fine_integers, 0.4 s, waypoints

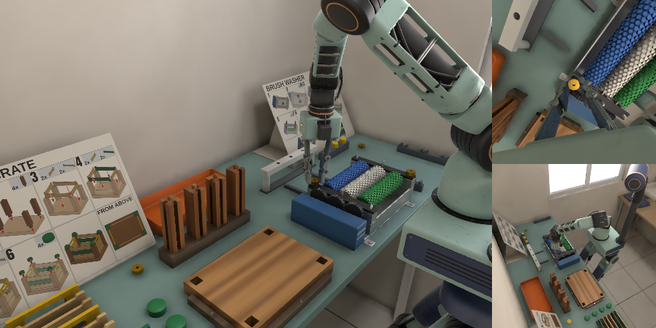R 427 -47 114, 1 -1 -100, -64 -77 0, 24. Base. Camera -110 820 654, 61 -66 -45, -73 -68 0
42733,-4685,11402,29533,-10613,122,2420,0,0,0

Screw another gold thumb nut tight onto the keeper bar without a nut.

42722,-4689,11406,29532,-10612,122,3640,6,-1,0
